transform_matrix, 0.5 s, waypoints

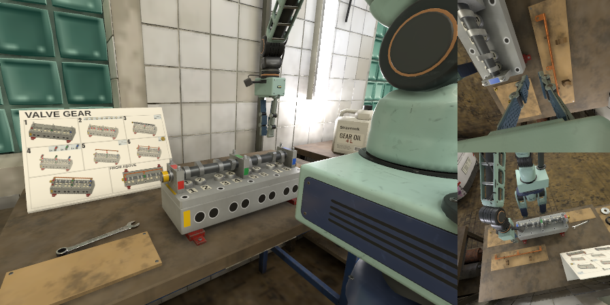R 537 -170 1016, -1 0 -100, 100 0 -1, 26. Base. Camera -89 393 1159, 81 -52 -27, -53 -85 2
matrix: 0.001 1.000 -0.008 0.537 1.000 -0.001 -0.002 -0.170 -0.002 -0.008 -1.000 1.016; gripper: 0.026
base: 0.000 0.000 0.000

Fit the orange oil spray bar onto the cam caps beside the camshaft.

matrix: 0.002 1.000 0.001 0.615 1.000 -0.002 0.007 -0.178 0.007 0.001 -1.000 0.916; gripper: 0.024
